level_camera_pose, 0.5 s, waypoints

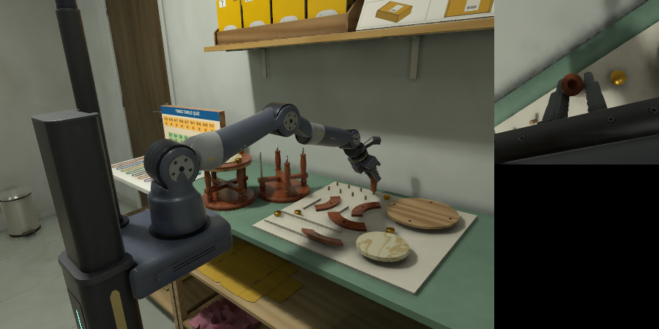R 465 500 1287, 55 79 27, 44 0 -90, 23. Base. Camera 583, -2 31 95, 100 7 0
R616625572555579527544500410023 B500500500

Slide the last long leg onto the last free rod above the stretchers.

R600606576541579546575500434001
